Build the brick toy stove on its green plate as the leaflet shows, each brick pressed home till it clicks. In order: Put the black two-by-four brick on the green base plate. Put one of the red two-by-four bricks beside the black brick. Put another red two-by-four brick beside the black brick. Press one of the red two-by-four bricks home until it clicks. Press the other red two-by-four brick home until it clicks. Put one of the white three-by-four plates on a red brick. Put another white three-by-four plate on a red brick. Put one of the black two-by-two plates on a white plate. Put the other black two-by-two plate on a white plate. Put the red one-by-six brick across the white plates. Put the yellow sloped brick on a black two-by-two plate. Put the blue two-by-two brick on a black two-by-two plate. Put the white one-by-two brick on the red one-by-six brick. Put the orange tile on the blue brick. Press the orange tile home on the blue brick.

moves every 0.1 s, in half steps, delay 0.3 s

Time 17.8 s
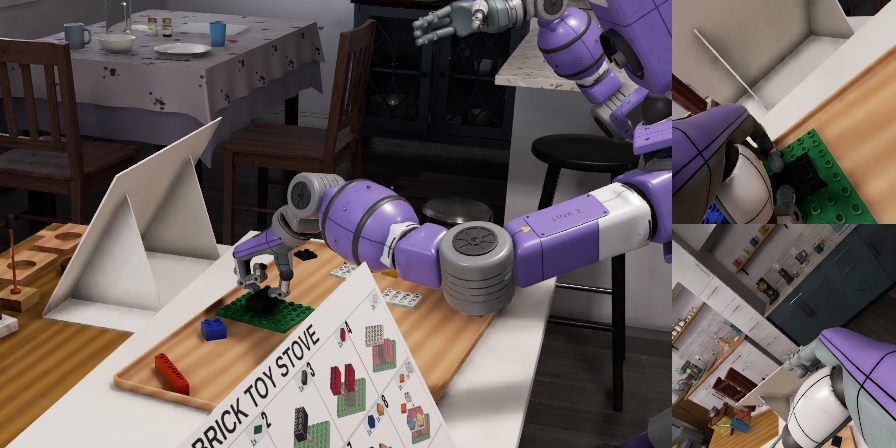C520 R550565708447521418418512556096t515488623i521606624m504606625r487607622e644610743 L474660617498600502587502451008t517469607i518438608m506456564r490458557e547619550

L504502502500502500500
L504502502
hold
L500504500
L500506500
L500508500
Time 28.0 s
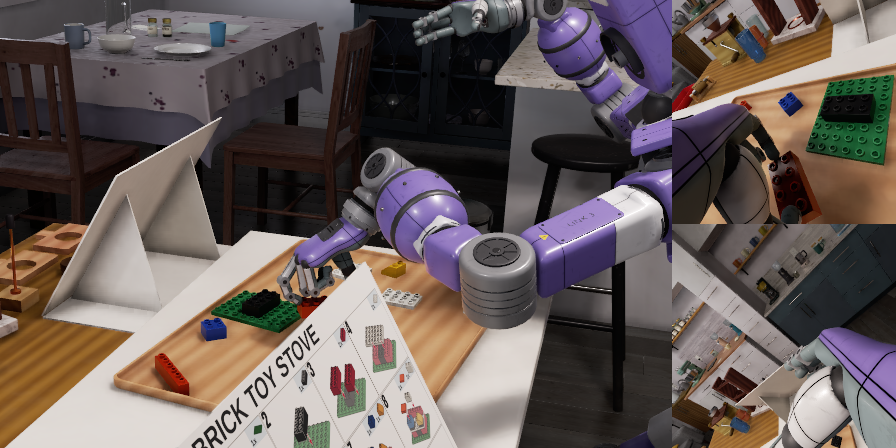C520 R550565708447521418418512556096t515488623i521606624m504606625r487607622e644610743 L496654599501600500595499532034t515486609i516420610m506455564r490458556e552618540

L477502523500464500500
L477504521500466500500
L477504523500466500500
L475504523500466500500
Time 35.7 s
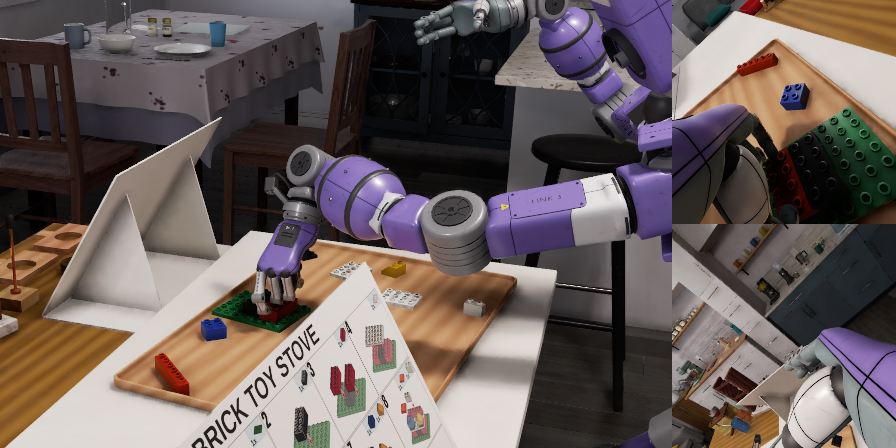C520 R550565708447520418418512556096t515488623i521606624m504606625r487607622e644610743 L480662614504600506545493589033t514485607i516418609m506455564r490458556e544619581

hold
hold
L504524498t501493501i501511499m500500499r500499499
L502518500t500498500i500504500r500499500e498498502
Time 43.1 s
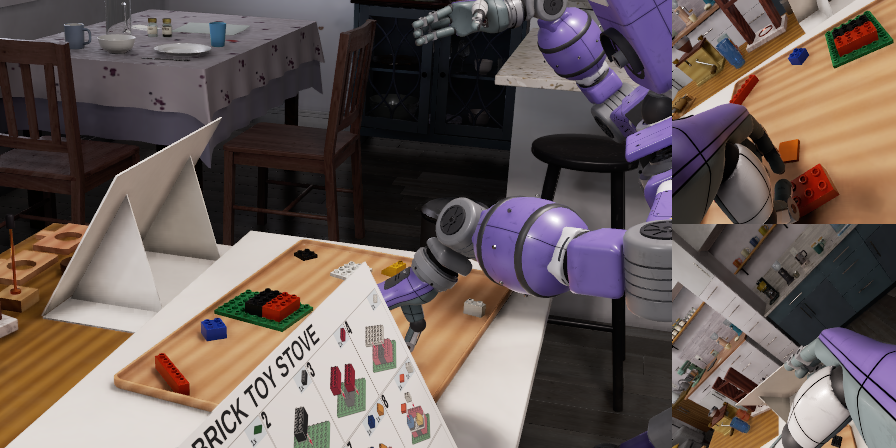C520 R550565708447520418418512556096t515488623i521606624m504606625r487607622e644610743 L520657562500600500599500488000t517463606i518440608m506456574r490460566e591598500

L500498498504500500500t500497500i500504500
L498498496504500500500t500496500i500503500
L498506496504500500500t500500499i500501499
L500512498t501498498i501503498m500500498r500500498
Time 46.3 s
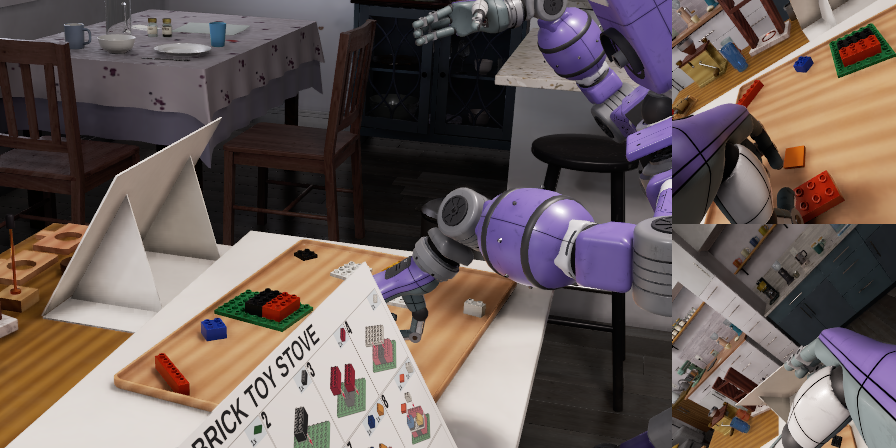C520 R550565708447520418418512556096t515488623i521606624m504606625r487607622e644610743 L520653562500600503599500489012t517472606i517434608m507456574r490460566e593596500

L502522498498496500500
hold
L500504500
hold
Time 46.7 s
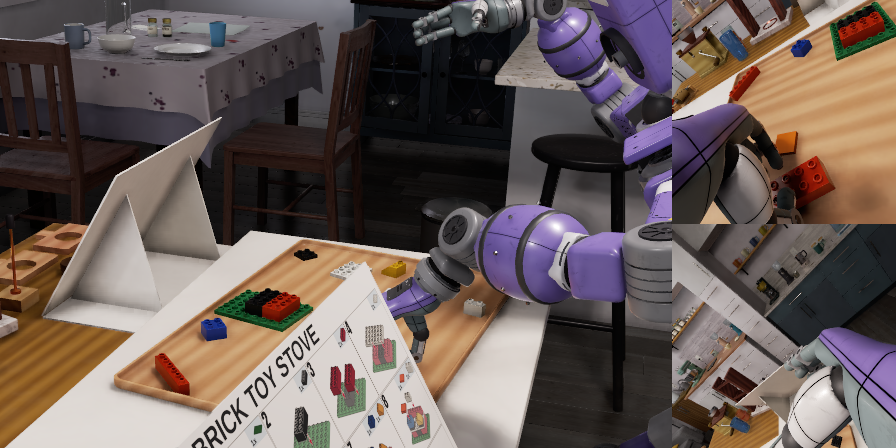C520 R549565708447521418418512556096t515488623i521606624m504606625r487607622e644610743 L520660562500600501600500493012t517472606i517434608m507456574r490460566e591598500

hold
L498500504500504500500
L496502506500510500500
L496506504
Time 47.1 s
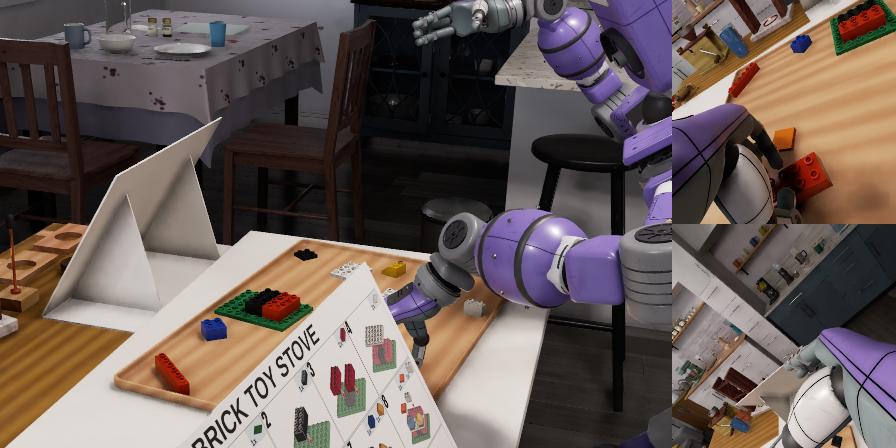C520 R550565708447520418418512556096t515488623i521606624m504606625r487607622e644610743 L521662562500600500600500494012t517472606i517434608m507456574r490460566e591599501

L498508502500504500500
L498510500
L500508500
L500506500
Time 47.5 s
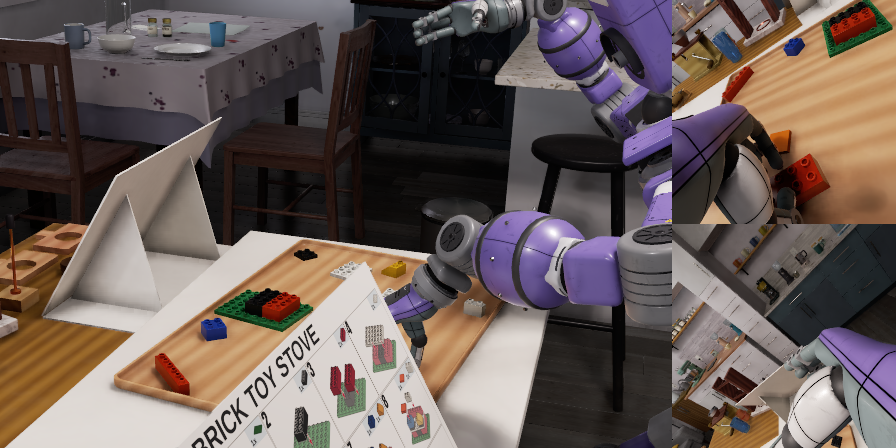C520 R550565708447520418418512556096t515488623i521606624m504606625r487607622e644610743 L520663563500600500599500489012t517472606i517434608m507456574r490460566e590599501

hold
hold
Lt500498500
Lt500495500
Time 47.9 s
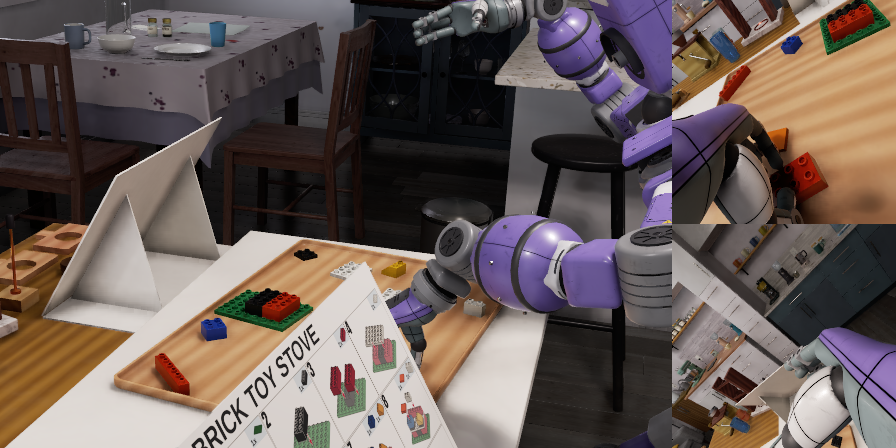C520 R550565708447520418418512556096t515488623i521606624m504606625r487607622e644610743 L520664563500600500599500488012t517471606i517433608m507456574r490460566e590600501

Lt500497501
Lt500498499i500504498m500500499r500500499
Lt500495498i501508497m500500497r500500497
Lt501492496i502511495
Li502510496m500500497r500500497
Lm500500497r500500497
Lm500500497
Lm500500497r500500497
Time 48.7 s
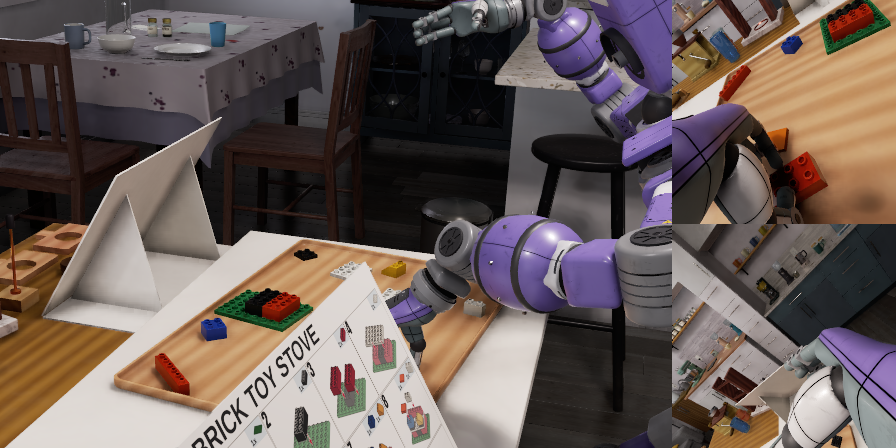C520 R550565708447520418418512556096t515488623i521606624m504606625r487607622e644610743 L520664563500600500599500488011t517471606i517433608m507456572r490460564e590600501

hold
L500496500m500500497r500499497
L500490500
L500478500m500500497r500499498
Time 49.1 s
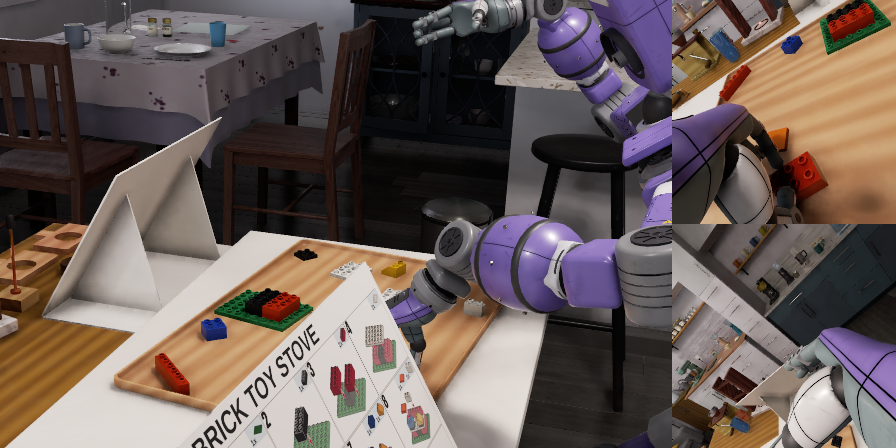C520 R550565708447520418418512556096t515488623i521606624m504606625r487607622e644610743 L520664563500600500599500488011t518471606i518433608m507456568r490460560e590600501

L500470500
L500470500
L500476500m500499498r500499499
L500488500
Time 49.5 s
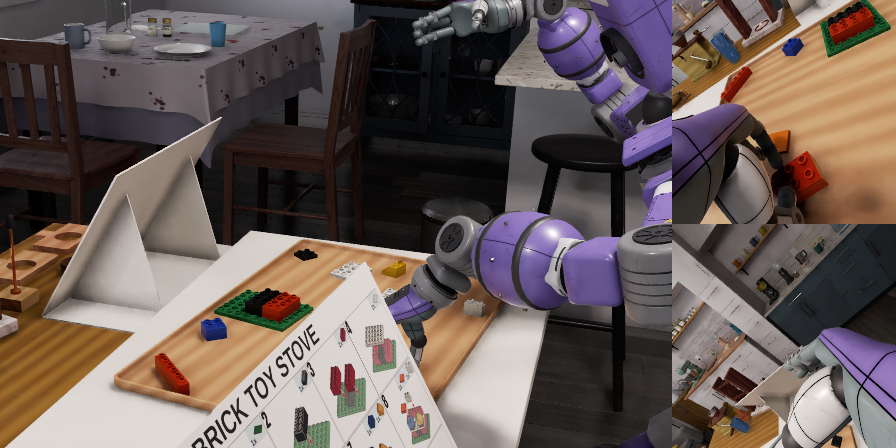C520 R549565708447520418418512556096t515488623i521606624m504606625r487607622e644610743 L520662563500600500599500488011t518471606i518434608m507456565r490459557e590599501

hold
hold
L496488506500502500500
L487474515
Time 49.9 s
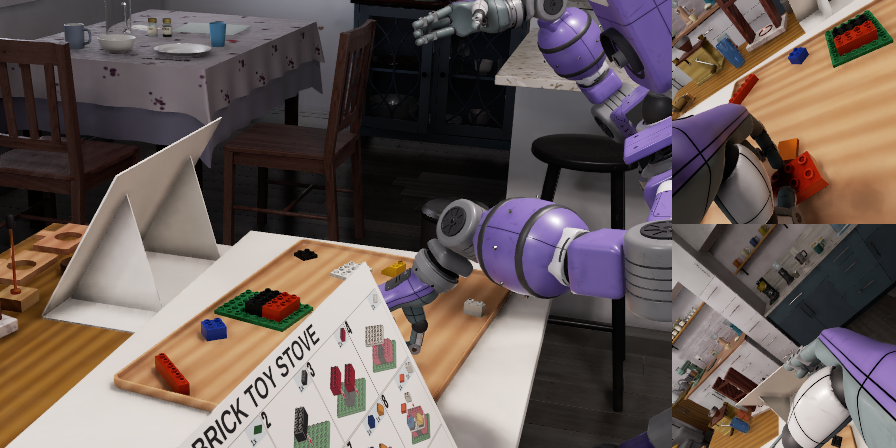C520 R550565708447520418418512556096t515488623i521606624m504606625r487607622e644610743 L520657562500600500599500489012t518471606i518434608m507455563r490458556e591598500

L472468530500506500500
L457470546500510498500
L443476561500510498500
L434482570500512500500e417530553
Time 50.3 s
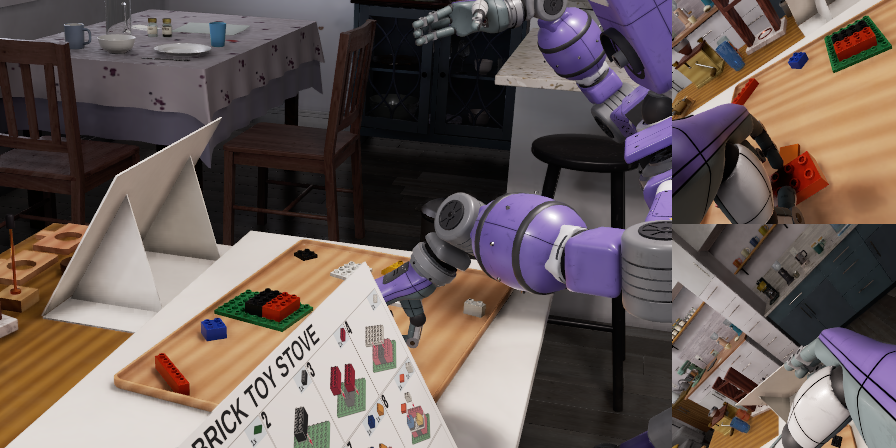C520 R550565708447520418418512556096t515488623i521606624m504606625r487607622e644610743 L519654564500600500599500488012t518471606i518434608m507455562r490458556e590599501

L432486576500514500500e419524560
L432490574498514502500e424520566
L430496576500514502500
L430500576500514500500
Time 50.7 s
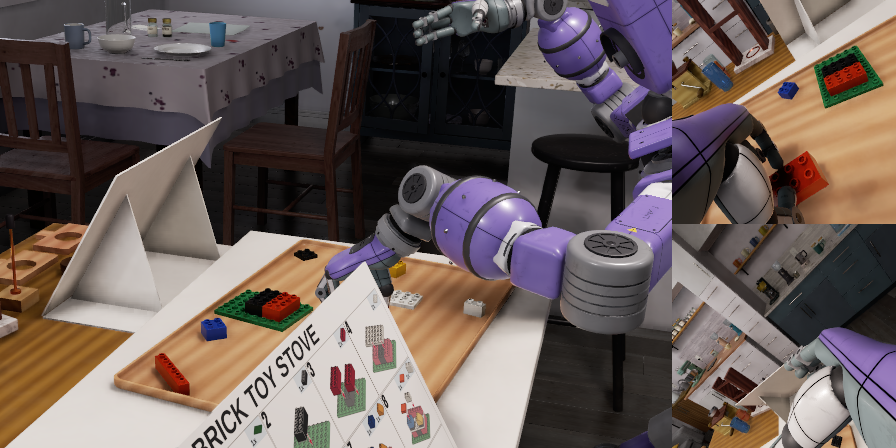C520 R550565708447521418418512556096t515488623i521606624m504606625r487607622e644610743 L507649577501600500598499479012t518471606i518434608m507455562r490458556e574605510

L432504576500514500500
L432508576500514502500
L432512574500514502500
L430516574500514502500
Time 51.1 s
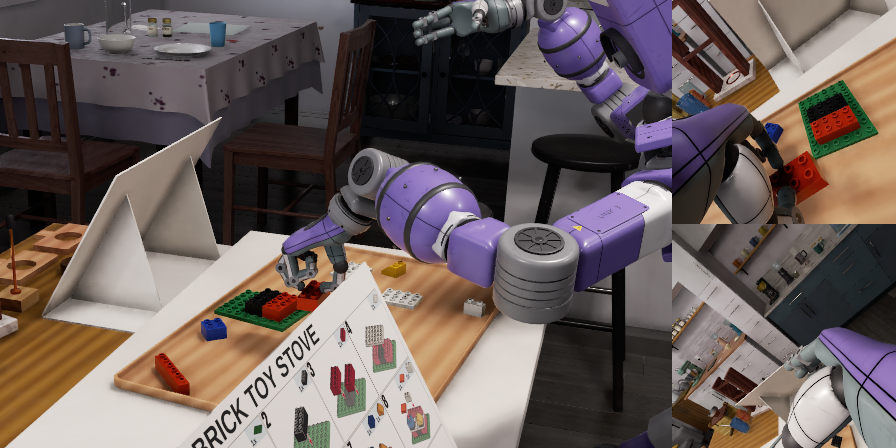C520 R550565708447521418418512556096t515488623i521606624m504606625r487607622e644610743 L492647593502600499595498469012t518471606i518434608m507455562r490458556e558610526

L430522574500514502500e463500594
L436532569500512502500e471498593
L451540551502510502500
L468544530502506502500
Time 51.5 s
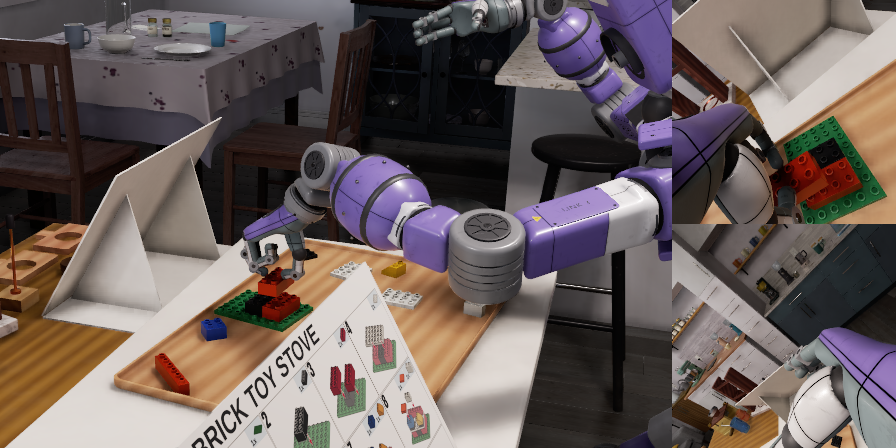C520 R550565708447521418418512556096t515488623i521606624m504606625r487607622e644610743 L476649610502600499591498459012t518471606i518434608m507455562r490458556e547612545

L483536513
L494522504
L498510498500500502500
hold
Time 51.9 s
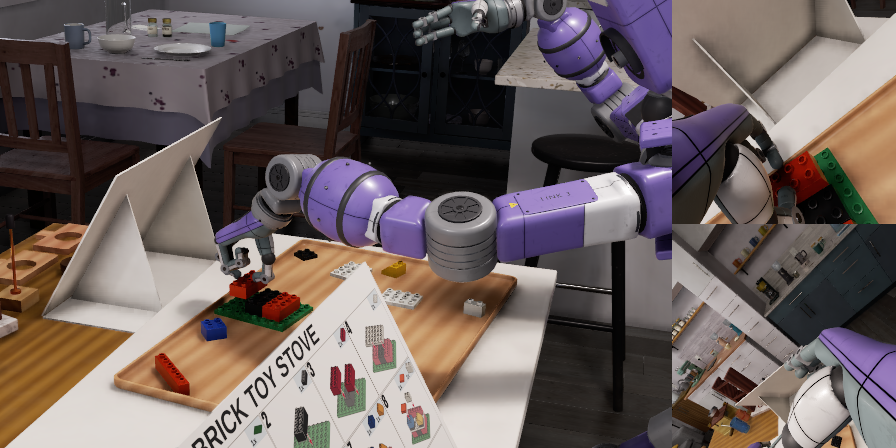C520 R549565708447521418418512556096t515488623i521606624m504606625r487607622e644610743 L466657622502600499588498452012t518471606i518434608m507455562r490458556e543613562

hold
Lt499491496r500499500
L502500500
L504500498
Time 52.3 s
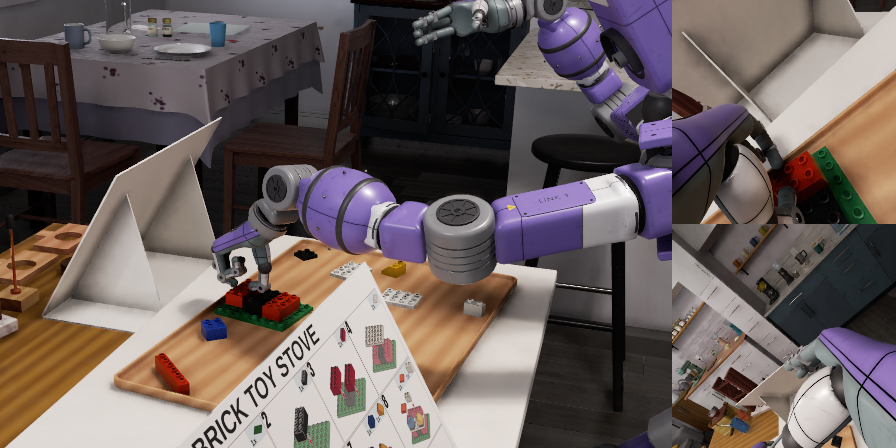C520 R550565708447520418418512556096t515488623i521606624m504606625r487607622e644610743 L465660623501600499587499451012t518471606i518434608m507455562r490458556e543614563

L506500496
L506502498
L502504500
L500504500
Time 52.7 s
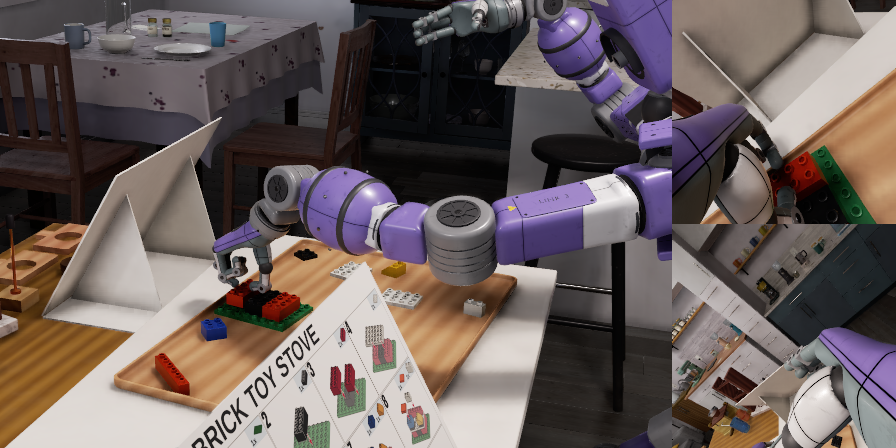C520 R550565708447520418418512556096t515488623i521606624m504606625r487607622e644610743 L466660622501600499587499452012t518471606i518434608m507455562r490457556e543614563

L500506500
L500506500
L500506500
hold
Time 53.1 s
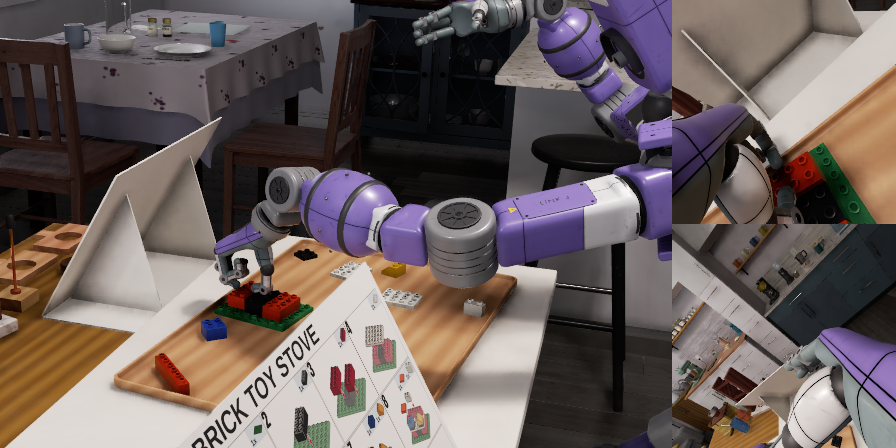C520 R549565708447520418418512556096t515488623i521606624m504606625r487607622e644610743 L466661622501600499587499452012t518471606i518434608m507455562r490457556e543615562

hold
L502502500t500496498i501505498
L502498500t500500501i500501500
L502492500t500501500i500499500
L500488500t500500499i500499500
L500490500t500500499i500499500
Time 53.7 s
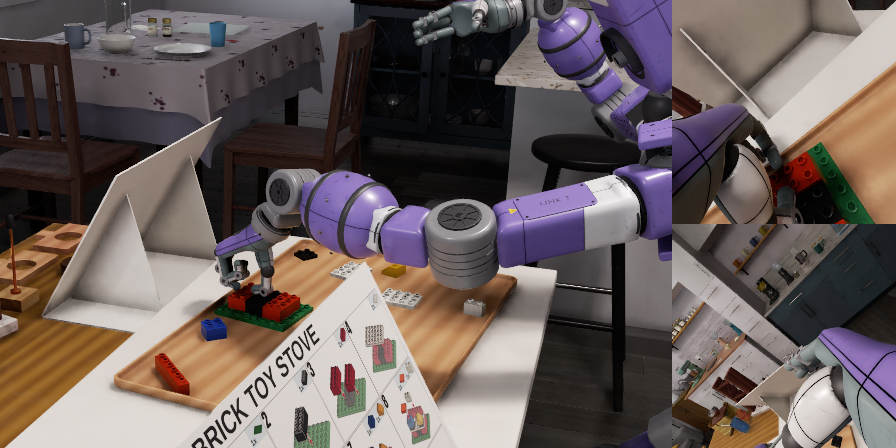C520 R550565708447520418418512556096t515488623i521606624m504606625r487607622e644610743 L466662622501600499587499452012t518471606i518434608m507455562r490457556e544615562

Li500501500m500501504r500501503
Lt500501501m500501506r500503506
Lm500500506r500503507
L498500500t500498501i500503500m499500509r500502507
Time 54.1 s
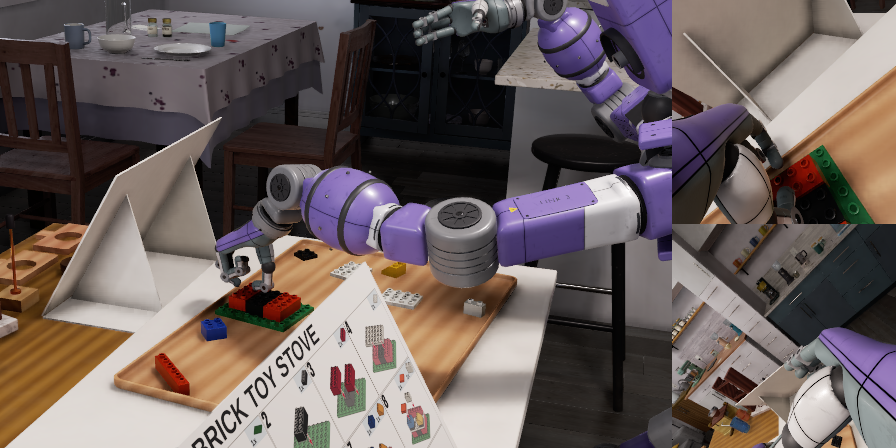C520 R550565708447520418418512556096t515488623i521606624m504606625r487607622e644610743 L466660622501600499587499452012t518471606i518433608m507455562r490457556e543614562

L498500498t500495500i500505500
L498500498502500502500i500505500
L498500498i501505500m500500501
L498502498i501505500
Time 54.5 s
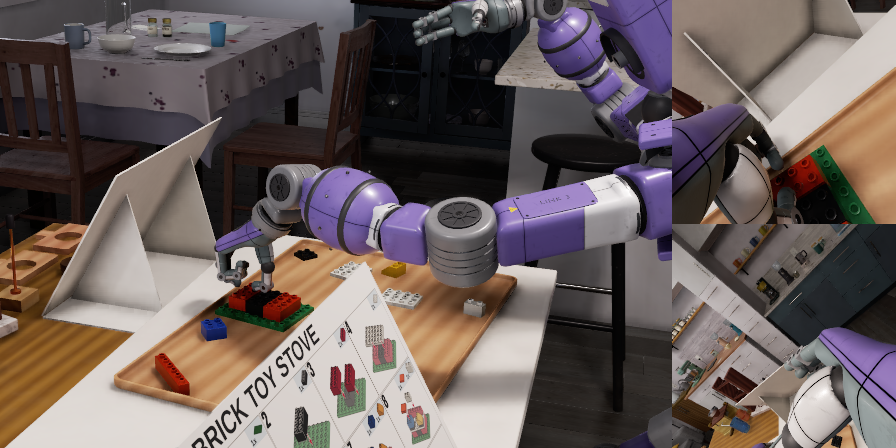C520 R550565708447520418418512556096t515488623i521606624m504606625r487607622e644610743 L466660622501600499588499452010t518471607i518435608m506456572r490460565e543614562

Lt500499500i501505500
Lt500498500
L500504500t500497500
L500508500t500497500
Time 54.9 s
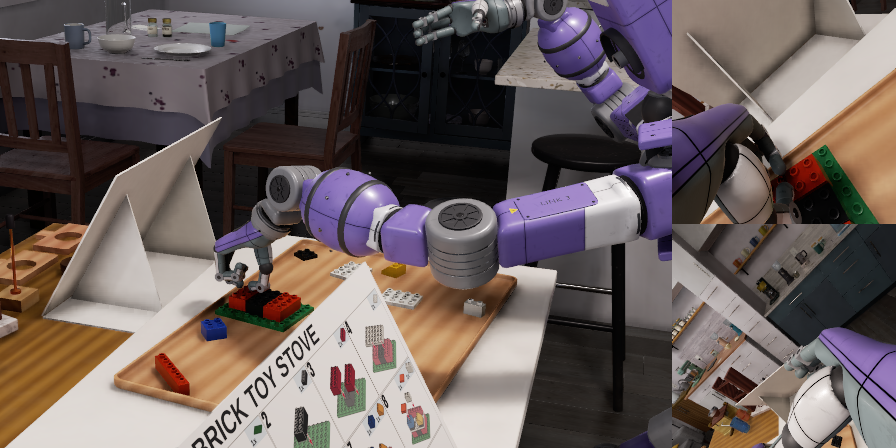C520 R550565708447520418418512556096t515488623i521606624m504606625r487607622e644610743 L466660622500600500588500452003t518467606i519442608m506456574r490460566e544615561

L502514500t500500499i500502499
L502518498t500497498i500505498m500500498r500499498
L502524498t501494497i501507496m500500497r500500497
L502528496t501494497m500500497r500500497
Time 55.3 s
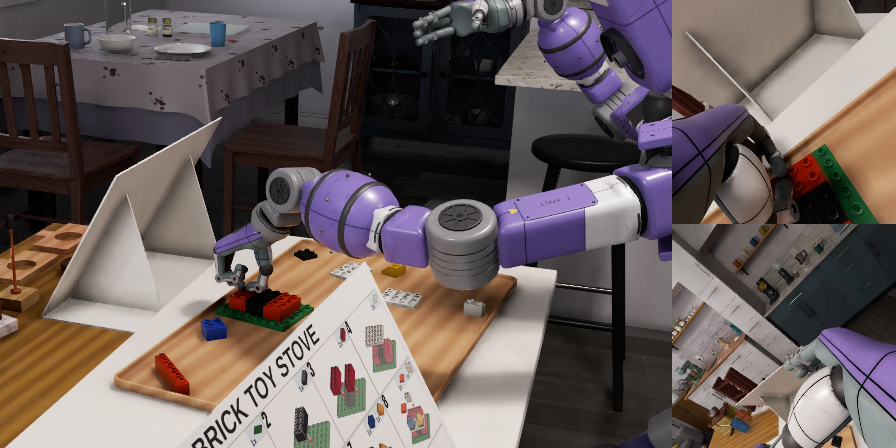C520 R550565708447520418418512556096t515488623i521606624m504606625r487607622e644610743 L466661622500600500588500452000t518464606i519444608m506456574r490460566e544615561

L502528498t501496499i501504499m500500497r500500497
L502528498t500498500i500503500m500500497r500500497
L506526498m500500497r500500497
L510526497i500502501m500500497r500500497
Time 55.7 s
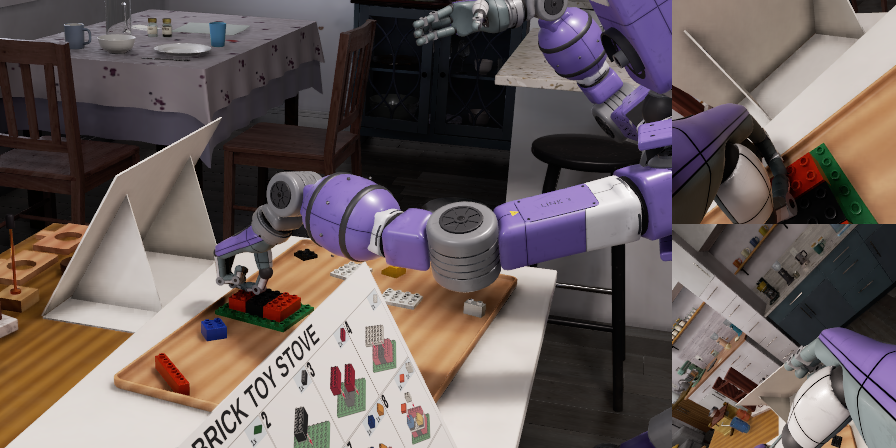C520 R550565708447520418418512556096t515488623i521606624m504606625r487607622e644610743 L466662622499600500588501452000t518460603i520448604m506456571r490460563e544616561

L508526496m500500497r500499497
L504526498t501499501m500500497
Li500502501m500500497r500499498
Lr500499499
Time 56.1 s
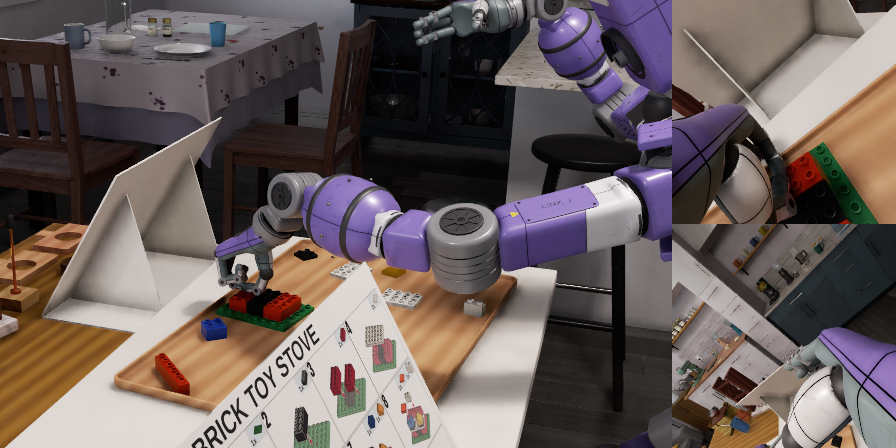C520 R550565708447520418418512556096t515488623i521606624m504606625r487607622e644610743 L466662622499600501587501452000t518459602i520448604m506456567r490460559e544616561

Lm500499498r500499499
hold
Lt500500501r500499499
L502530500
L502532502
L506532498
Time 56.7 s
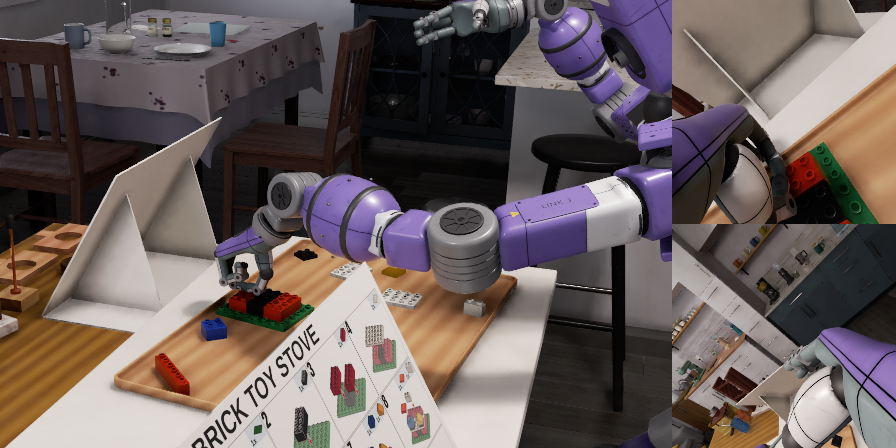C520 R550565708447520418418512556096t515488623i521606624m504606625r487607622e644610743 L466662622499600501587501452000t518460603i520448604m506455563r490458556e544616561

L508530494
Lt501499501
L504530498t501498501i500503501
hold
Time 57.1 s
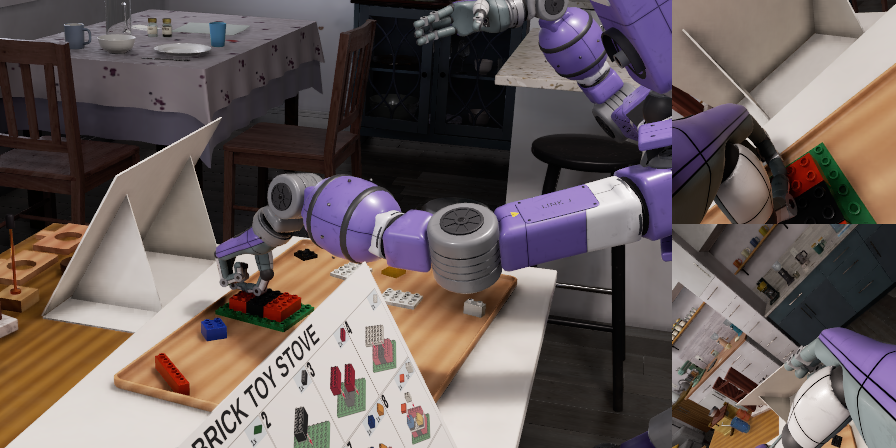C520 R550565708447520418418512556096t515488623i521606624m504606625r487607622e644610743 L466662622499600501587502452000t518460602i520448603m506455563r490457556e544616561

hold
hold
L502510498
L500494500
L500486502500498498500
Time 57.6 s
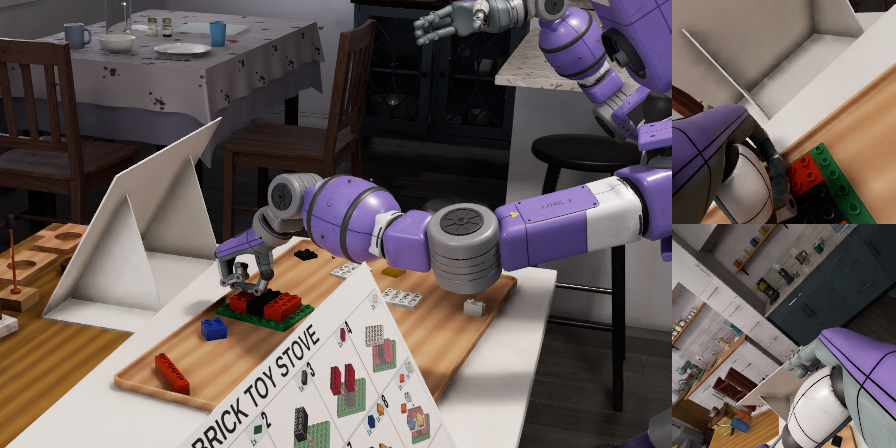C520 R550565708447520418418512556096t515488623i521606624m504606625r487607622e644610743 L466662622499600501588501452000t518460602i520448603m506455563r490457556e544617561

L502480500500496500500t500499500i500500501
L504484498500486500500t500502502i499495502m500501508r500502507
L506492496500476500500i499495502e498492492
L508496496500470500500e500494492
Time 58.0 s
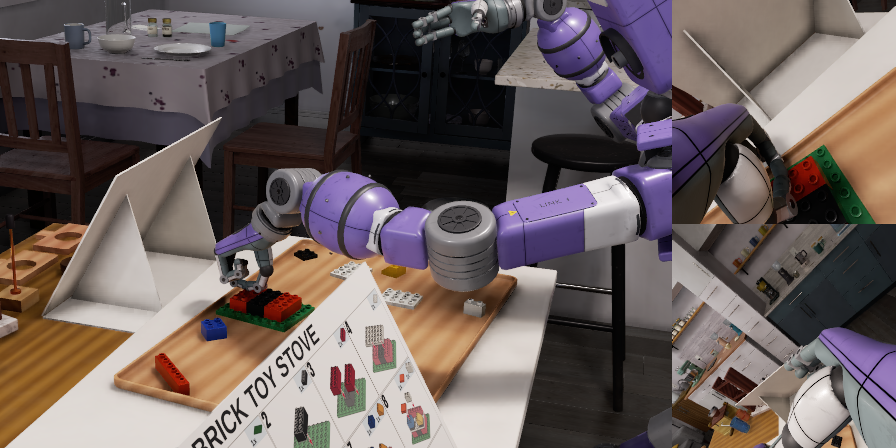C520 R549565708447520418418512556096t515488623i521606624m504606625r487607622e644610743 L466660622500600500588500452000t518460604i520449605m506455563r490457556e544616562

L510496495500466500500r500501505e500498496
L512496495500464500500m500500502
L512498495498464500500m500500502
L510500495498464500500m500500502
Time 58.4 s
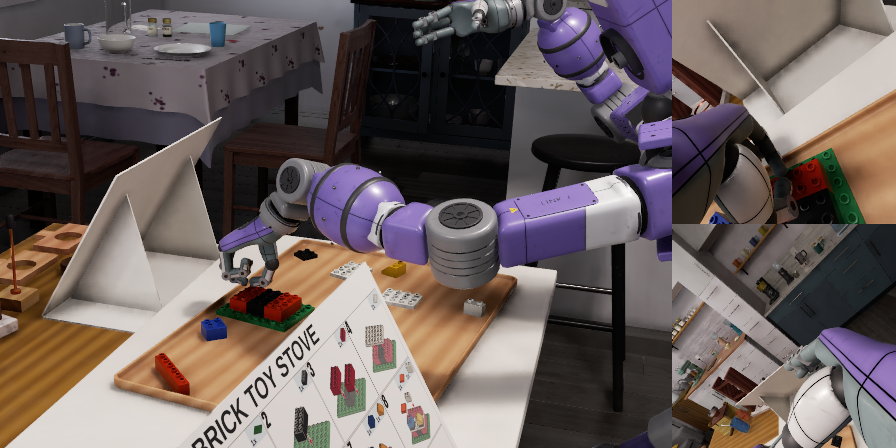C520 R549565708447520418418512556096t515488623i521606624m504606625r487607622e644610744 L468658622500600500595500469000t518462606i519444608m506456570r490459563e544614560

L510500497500464500500m500500502
L512500497500464500500m500500502
L512500495498464500500
L512500495498464500500
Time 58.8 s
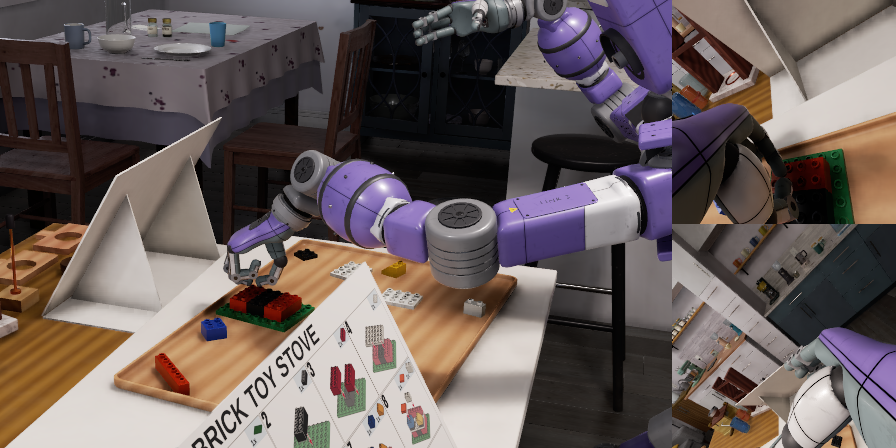C520 R550565708447520418418512556096t515488623i521606624m504606625r487607622e644610743 L470658620500600500600500497000t518462606i519444608m506457572r490460566e543615561

L512500495500466500500
L512500497500466500500e497494518
L510500497498466500500
L510498495498464500500
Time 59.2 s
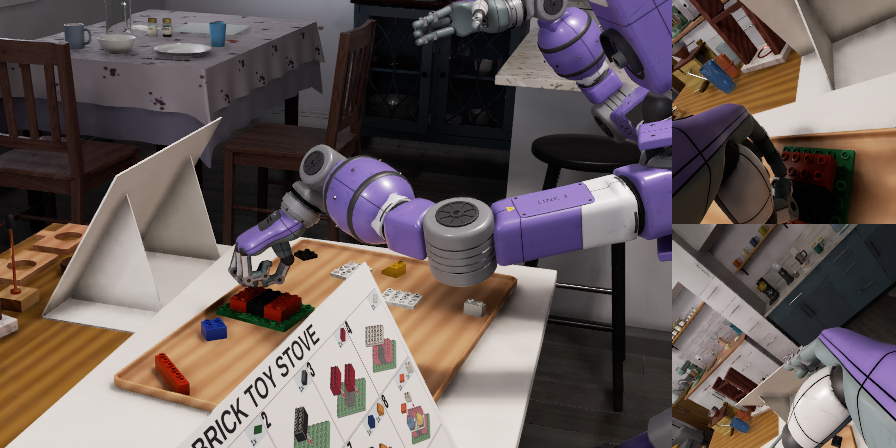C520 R550565708447520418418512556096t515488623i521606624m504606625r487607622e644610743 L473658619500600500597500524000t518462606i519444608m506457574r490460566e543615564

L512500495500464498500
L512502495500464498500
L510502497498466500500
L510500497498466500500
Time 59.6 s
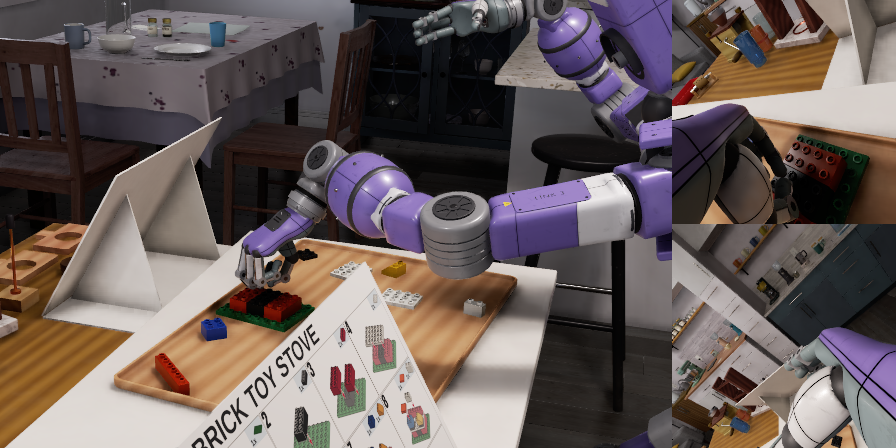C520 R550565708447520418418512556096t515488623i521606624m504606625r487607622e644610743 L475658618500600500587500549000t518462606i519444608m506457574r490460566e543615569

L512500495500464500500
L512502495500464500500
L510504495498464500500
L510504497498470500500
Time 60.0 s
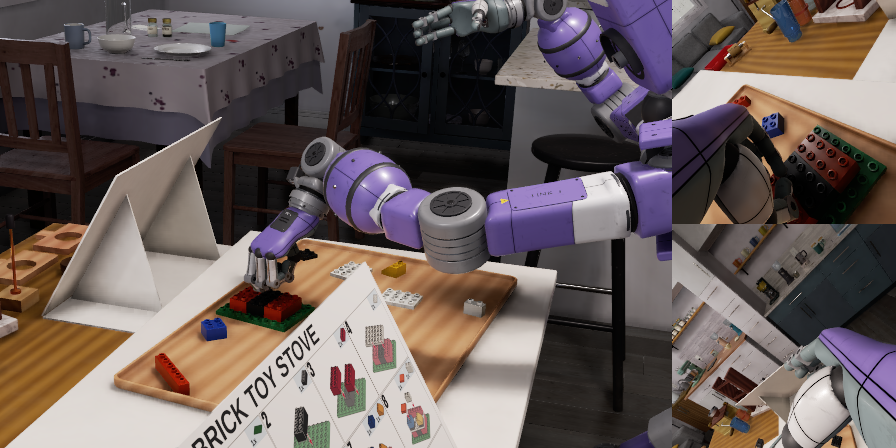C520 R550565708447520418418512556096t515488623i521606624m504606625r487607622e644610743 L478658617500600500571500571000t518462606i519444608m506457574r490460566e543615575

L508504496500476500500
L504508496500484500500
L502508500
L500506500500498500500
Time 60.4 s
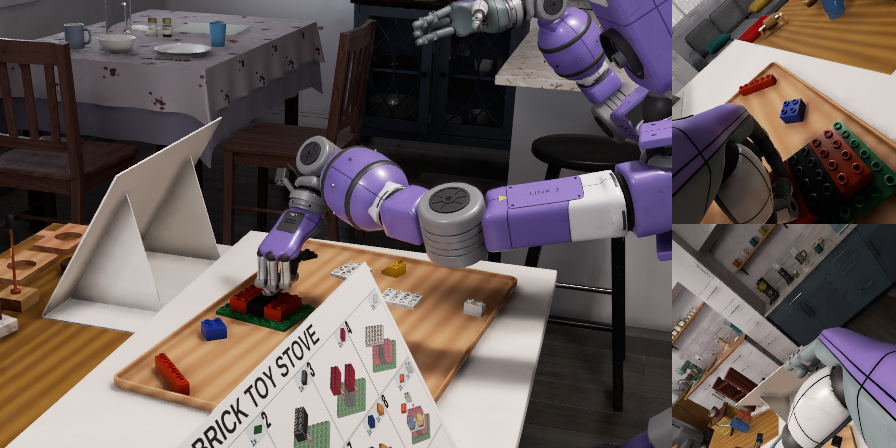C520 R550565708447520418418512556096t515488623i521606624m504606625r487607622e644610743 L480658616500600500551500586000t518462606i519444608m506457574r490460566e543615581

L500502500
hold
hold
L502506498
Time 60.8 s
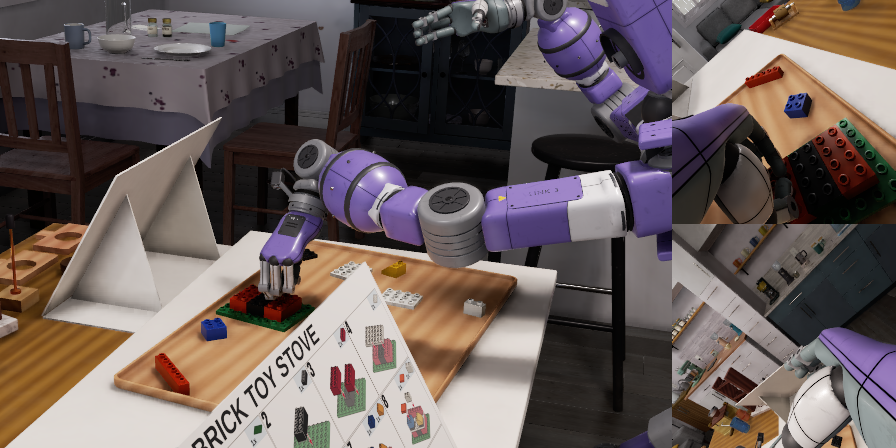C520 R550565708447520418418512556096t515488623i521606624m504606625r487607622e644610743 L480660616500600500546500589000t518462606i519444608m506457574r490460566e543616582

L502512496
L502514496
L502516498
L504520500
L504524500
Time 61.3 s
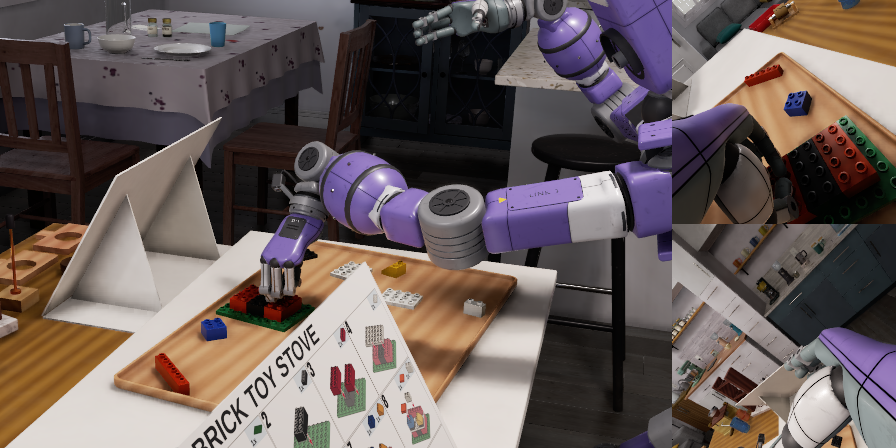C520 R550565708447520418418512556096t515488623i521606624m504606625r487607622e644610743 L481661615500600500547500588000t518462606i519444608m506457574r490460566e543617582

L502526498t500498499i500502500m500500499r500500499
L502526496t500495498i501504499m500500497r500500497e500504498
L504526500t501493497i501506498
L508524506i501505500m500500497r500500497
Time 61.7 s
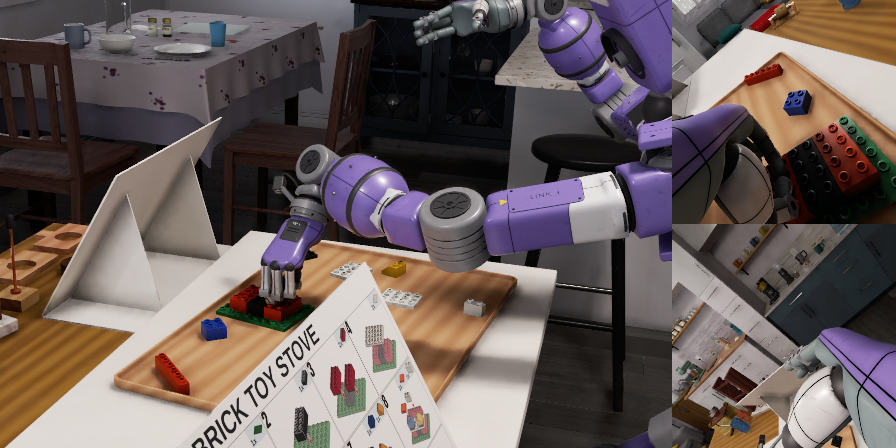C520 R550565708447520418418512556096t515488623i521606624m504606625r487607622e644610743 L480662615499600500547500589000t518462605i519445605m506457574r490460566e544617581

L506524506500500496500m500500497r500500497
Lt500496499i500504500m500500497
L504524504m500500497r500500497
Lt500497499m500500497
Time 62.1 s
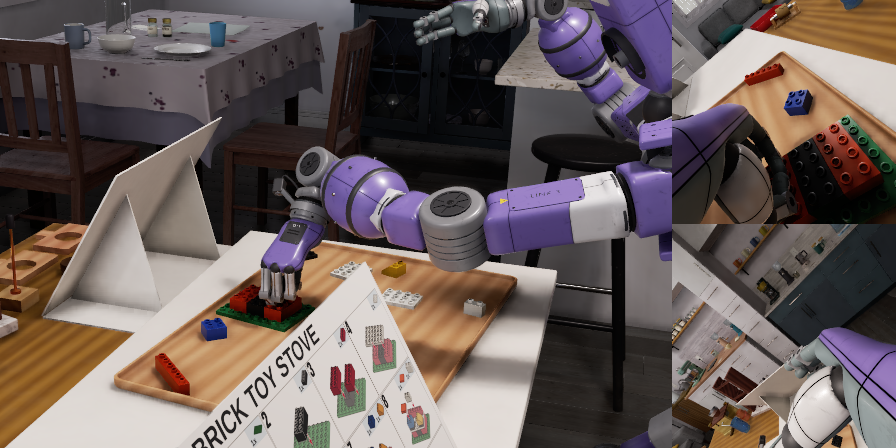C520 R550565707447520418418512556096t515488623i521606624m504606625r487607622e644610743 L480662614498600500546501589000t518458603i520447603m506457571r490460563e543617581

Li500503501m500500497r500499497
Lm500500497
L504522504t500498500
L502508502t499505504i499496504m500500501r500500501
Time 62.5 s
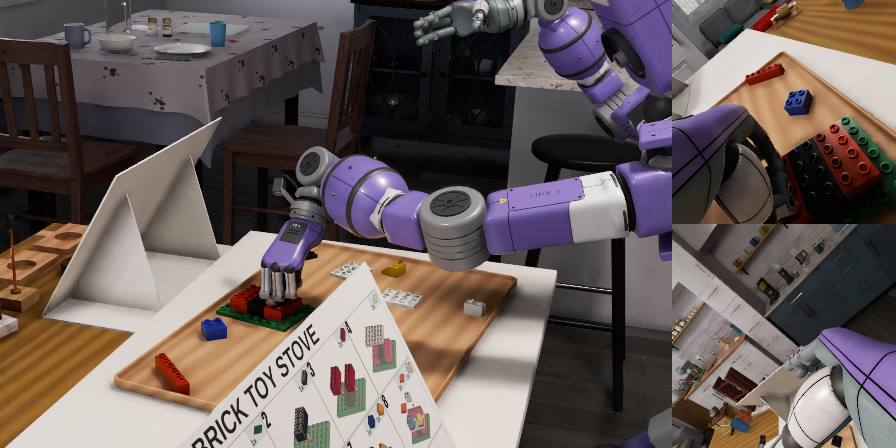C520 R550565708447520418418512556096t515488623i521606624m504606625r487607622e644610743 L480662615498600500546501589000t518458603i520447604m507457567r490460559e543617581

L502492500t497518507i497483507m500500505r500501506
L502482500t497526507i496475507m500500509
L504478506500502498500t497525505i496475505m500500508r500501506
L515476527500506500500t499514501r500500504
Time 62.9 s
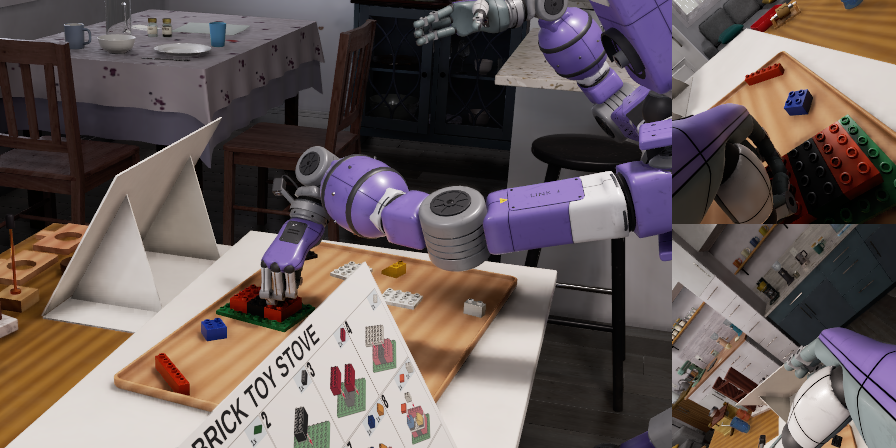C520 R550565708447520418418512556096t515488623i521606624m504606625r487607622e644610743 L481662615499600500546501589000t518459604i519446604m507457564r490459557e543617581

L529476550500512500500i500495500
L540482568500516500500e499486522
L546490579500518500500i500501500e498476528
L549496583500518500500e500470532
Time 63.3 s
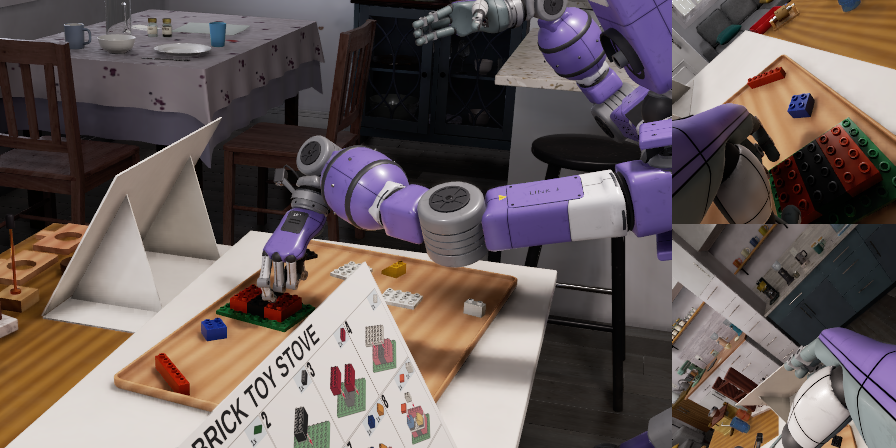C520 R550565708447521418418512556096t515488623i521606624m504606625r487607622e644610743 L482658617500600500548500588034t514486611i515418612m507457574r490460565e543615582

L549500583500518498500e502466538
L548506581500518498500e506466542
L549510583500520498500e509466547
L550514581500518500500e513476553
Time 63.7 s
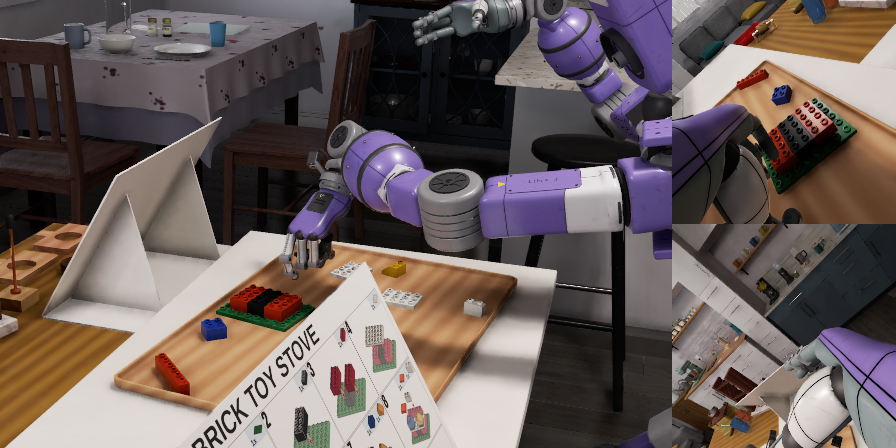C520 R550565708447521418418512556096t515488623i521606624m504606625r487607622e644610743 L492655634499600500559501581035t515488611i515418612m507457574r490460566e543611588

L546518577500518500500e517496553
L538526564502516498500e518512545
L526530544502510500500e514516531
L515526523
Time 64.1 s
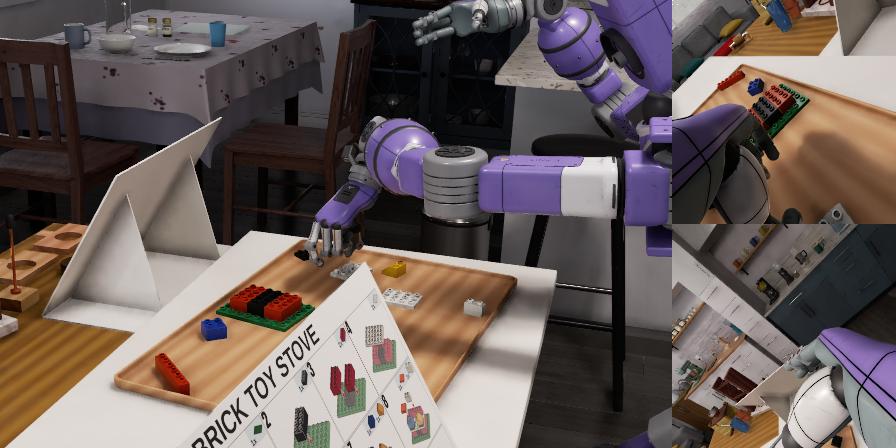C520 R550565708447521418418512556096t515488623i521606624m504606625r487607622e644610743 L503657651500600499570501572035t515488611i515418612m507457574r490460566e545604598

L506516508
L500506500
hold
hold
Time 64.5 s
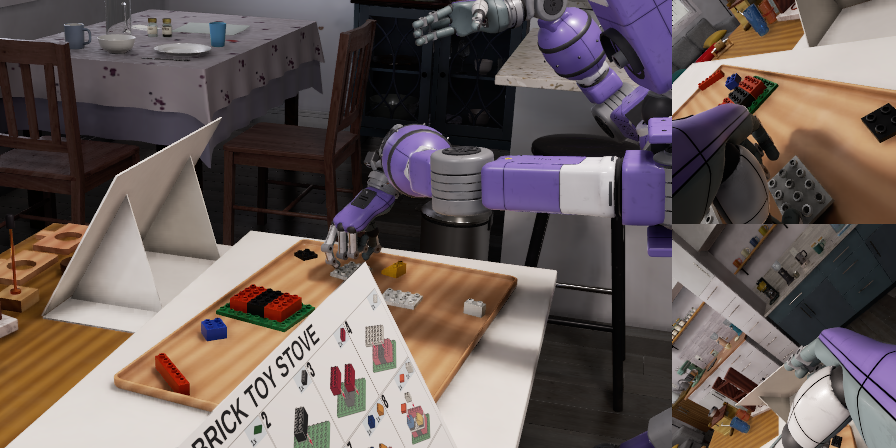C520 R550565708447521418418512556096t515488623i521606624m504606625r487607622e644610743 L509663662500600500576500566035t515488611i515418612m507457574r490460566e548607606

hold
L500504502
L502510502500500498500
L502512502
L500510500
